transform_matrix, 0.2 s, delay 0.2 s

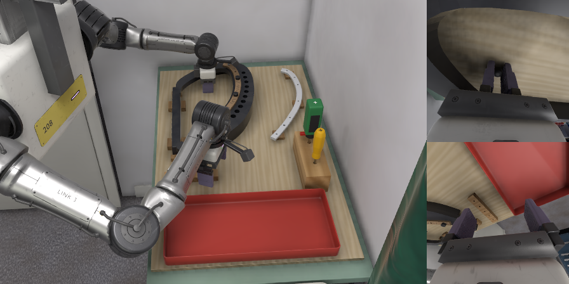R 440 88 167, 0 0 -100, 0 -100 0, 94. L 246 586 24, 0 -1 -100, 37 -93 0, 16. Base. Camera 738 -718 1084, -25 68 -69, 95 33 -2
right matrix: 1.000 -0.001 0.001 0.440 -0.001 -1.000 0.000 0.088 0.001 0.000 -1.000 0.167; gripper: 0.094
left matrix: 0.928 0.372 -0.003 0.246 0.372 -0.928 -0.006 0.586 -0.005 0.004 -1.000 0.024; gripper: 0.016
base: 0.000 0.000 0.000

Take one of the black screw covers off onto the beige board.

left matrix: 0.928 0.372 -0.003 0.246 0.372 -0.928 -0.005 0.586 -0.005 0.004 -1.000 0.024; gripper: 0.030
